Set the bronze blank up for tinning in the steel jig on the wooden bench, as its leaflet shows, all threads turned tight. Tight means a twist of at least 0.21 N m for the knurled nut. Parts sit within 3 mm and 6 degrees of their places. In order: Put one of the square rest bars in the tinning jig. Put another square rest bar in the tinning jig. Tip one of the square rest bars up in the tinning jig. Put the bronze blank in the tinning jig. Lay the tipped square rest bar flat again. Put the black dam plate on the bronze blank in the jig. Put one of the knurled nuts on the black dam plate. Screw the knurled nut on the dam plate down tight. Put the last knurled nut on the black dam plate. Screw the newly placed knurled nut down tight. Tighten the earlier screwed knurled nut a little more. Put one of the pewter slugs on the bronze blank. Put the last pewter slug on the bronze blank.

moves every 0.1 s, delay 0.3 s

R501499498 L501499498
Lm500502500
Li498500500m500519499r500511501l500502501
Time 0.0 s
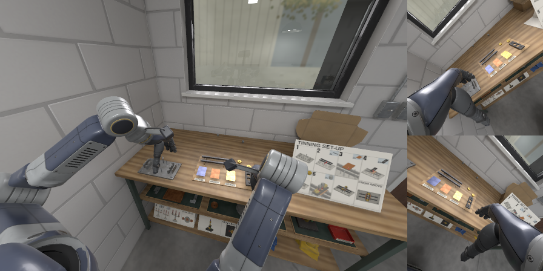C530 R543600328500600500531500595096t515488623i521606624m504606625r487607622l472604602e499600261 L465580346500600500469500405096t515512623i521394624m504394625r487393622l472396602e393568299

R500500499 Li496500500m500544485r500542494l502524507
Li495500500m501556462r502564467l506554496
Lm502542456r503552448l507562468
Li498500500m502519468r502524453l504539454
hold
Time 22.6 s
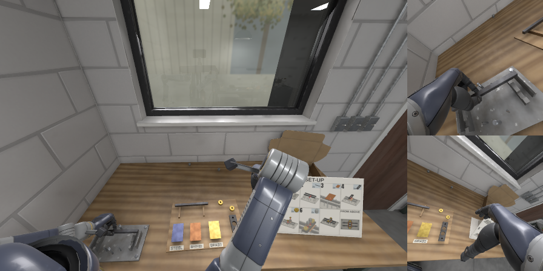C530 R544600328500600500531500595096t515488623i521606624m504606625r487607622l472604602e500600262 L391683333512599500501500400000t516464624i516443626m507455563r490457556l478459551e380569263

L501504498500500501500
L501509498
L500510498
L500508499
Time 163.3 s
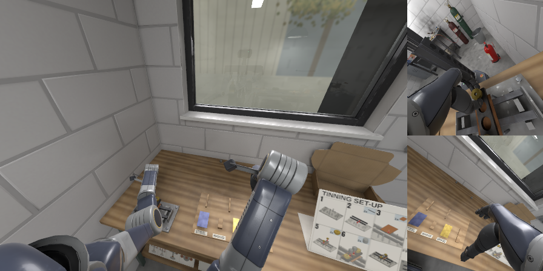C530 R543600328500600500531500595096t515488623i521606624m504606625r487607622l472604602e499600261 L424682353500600499528501596023t515473624i524435625m506434625r490459564l479461557e453621306

L501499498500554501500t500489497m500505498r500500497l500500498
L500499498500555501500l500500498
L500499498500555500500r500500497l500500498
L501499498500554500500l500499498
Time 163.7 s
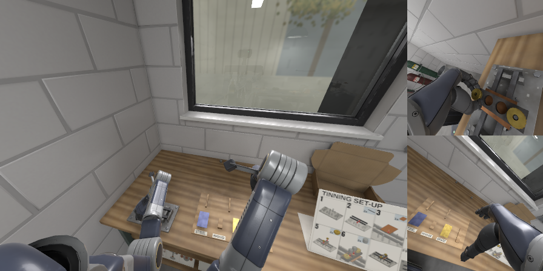C530 R543600328500600500531500595096t515488623i521606624m504606625r487607622l472604602e499600261 L424682353499600500590501544023t516473624i524435626m507434625r490459561l479460554e455634287

L501499498501554501500
L500499498501553501500i499506498r499499498l500499499
L500499498501548500500
L500499498500543500500
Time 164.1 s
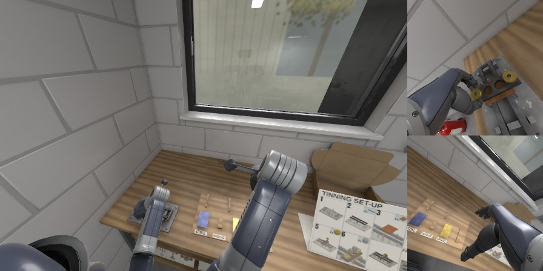C530 R543600328500600500531500595096t515488623i521606624m504606625r487607622l472604602e499600261 L425682353499600500593501462023t516472624i524435626m507434625r490460558l479460552e453640264

L500499498500540500500
L499499498501539500500t499490498r500498499l500499499
L499499498501539500500
L499499498500540500500
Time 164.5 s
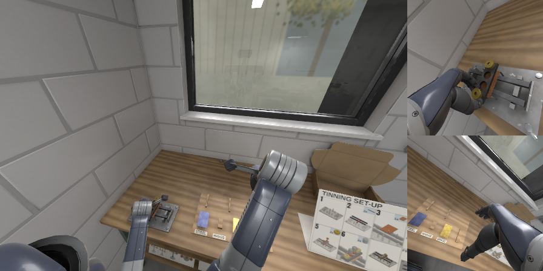C530 R543600328500600500531500595096t515488623i521606624m504606625r487607622l472604602e499600261 L425682353499600500547500412023t516472624i524434625m507433625r490459557l479459551e455641253

L499499499500542499500
L499499499500544499500
L499499499500548499500
L499499499500553499500
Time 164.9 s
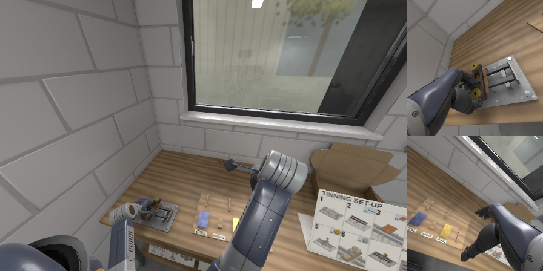C530 R543600328500600500531500595096t515488623i521606624m504606625r487607622l472604602e499600261 L425682353499600501487501401023t515472624i524434625m507433625r490457556l478458550e453641259

L499499500500555499500e466486544
L499499500500555499500
L499499499500555500500
L500499500500554500500
